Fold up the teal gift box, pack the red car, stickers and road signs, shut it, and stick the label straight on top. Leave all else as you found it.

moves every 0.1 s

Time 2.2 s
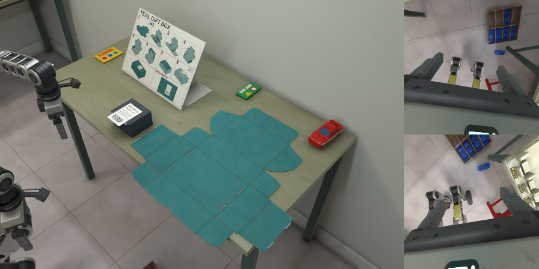C545 R380723379500600500537500407110e346684318 L381716473500600500537500407110e318672507

hold
R492497521509507504500e504504501 L508507497500489500500
R480491552524517511500e506505502 L520519494500471500500
R472483571533525518500e505502503 L528527491500459500500
R468472575534529524500e503499503 L530528490500456500500
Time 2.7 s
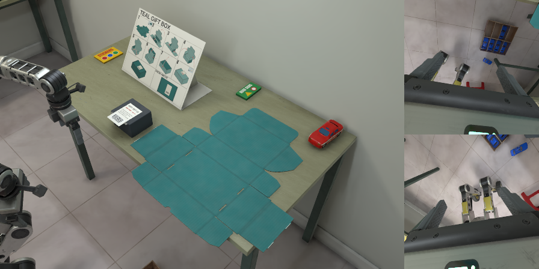C545 R373720397489595529515530406110e347685319 L388723471500600500567500426110e323675501

R469461571532531530500e503499503 L530528491500456500500
R473453565530531536500e503500502 L530529491500457499500
R478448557527531540500e502499502 L522521493500468499500
R484444549524529543500e501499502 L510509496500485499500
R492442541521527545500e501498502
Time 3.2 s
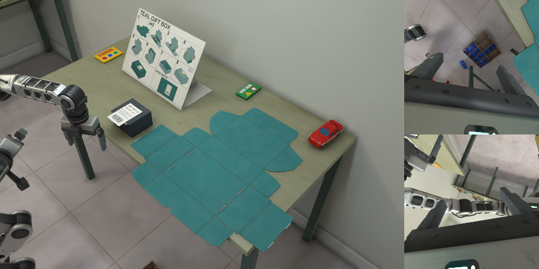C545 R360695430472553580438554443110e349684321 L400734467500600500598500479110e331685488

R500443534519525547500e501498502 L500499500500500500500
R508447527517524549500e501497502
R514451521516522550500e500497502
R520456515514520551500
R526463511513519551500 L500500501
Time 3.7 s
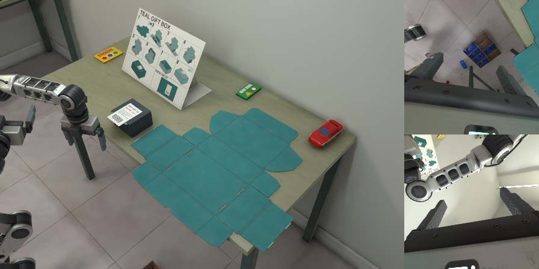C545 R367667444490502599403477491110e349682322 L400734467500600500598500479110e331685488

R530471507513518551500
R532479504513517551500
R534488500512517552500
R535497498511516552500
R535506495511516551500e497491503
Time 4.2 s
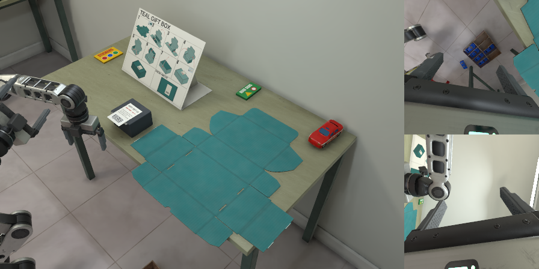C545 R382659445525488596454411501110e348677324 L400734467500600500598500479110e331685488

R534514492511517551500e499494503
R530523490510518551500e504501503
R525530489510519551500e506503504
R519538486509520551500
R512544484508522550500
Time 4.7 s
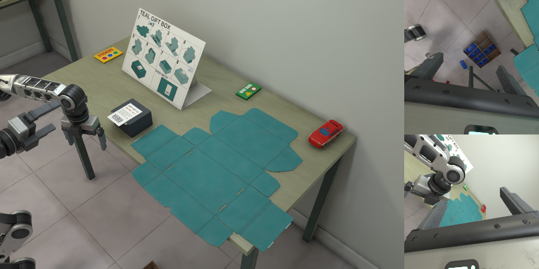C545 R398675438560516578550416479110e349677325 L400734467500600500598500479110e331685488

R505549481506524550500e499493504
R497552478504526549500e501495504
R487553474502528548500e503498504
R477555471499529547500e502497504
R467553467495531545500e499492505
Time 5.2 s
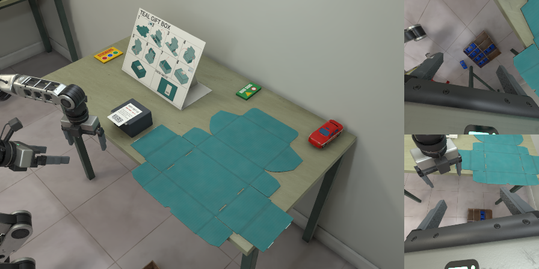C545 R391703425555568549577480440110e350675327 L400734467500600500598500479110e331685488

R458548462492533543500e497491505
R449541457487535541500e499493506
R442533453482535539500e502495506
R454521464484526528500
R478508483492512513500
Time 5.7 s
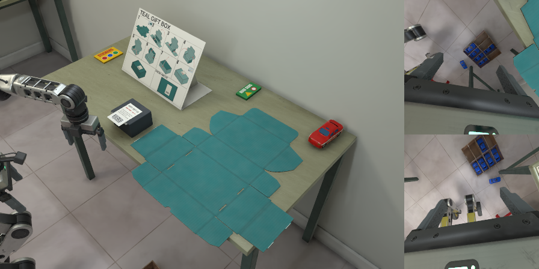C545 R367720405517598507538500408110e349672329 L400734467500600500598500479110e331685488

hold
R501500500
R501500500500500500500
hold
R500501500
L500501500
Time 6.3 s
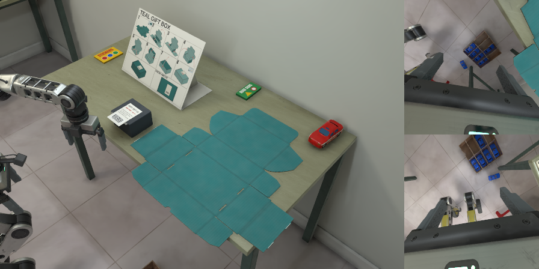C545 R367720405516598506537500407110e350672330 L400734467500600500598500479110e331685488

Re501495500 Le500496503
Re502491500 Le501492504
R500501500e503489499 Le501489505
Re504488499 Le501488505
Re504487500 Le501487505
